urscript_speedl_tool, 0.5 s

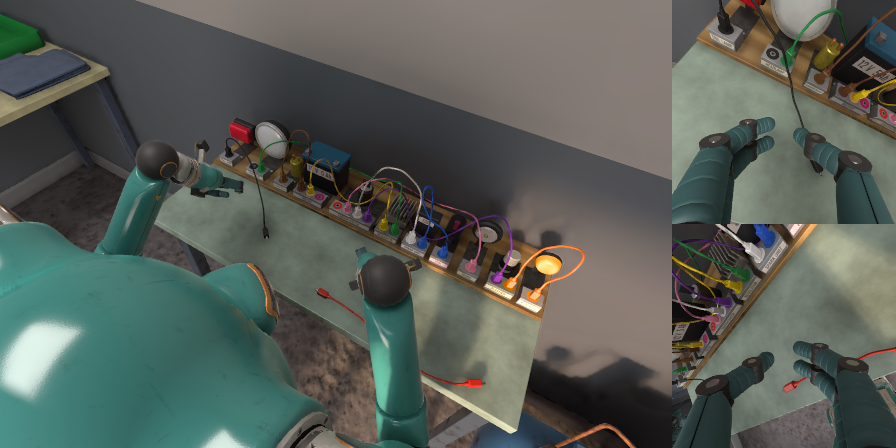R 96 628 383, 3 84 54, 37 49 -79, 20, tips 0 -19 146, 12 18 147, -12 18 147. L -229 631 620, 33 80 50, 94 -26 -21, 20, tips 0 19 146, 12 -18 147, -12 -18 146. Base. Camera 729, 4 77 64, 100 -5 0

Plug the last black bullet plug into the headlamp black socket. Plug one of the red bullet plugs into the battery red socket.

speedl(in_tool([-0.069, -0.033, 0.001, -0.35, -0.15, 0.64]), a=5) # right
rq_move(214) # right
set_thumb([0.000, 0.000, 0.000]) # right
set_index([0.000, 0.000, 0.000]) # right
set_middle([0.000, 0.000, 0.000]) # right
speedl(in_tool([-0.041, 0.076, -0.005, 0.19, -0.45, -0.30]), a=5) # left
rq_move(215) # left
set_thumb([0.000, 0.000, 0.000]) # left
set_index([0.000, 0.000, 0.000]) # left
set_middle([0.000, 0.000, 0.000]) # left
set_base([0.000, 0.000, 0.000])
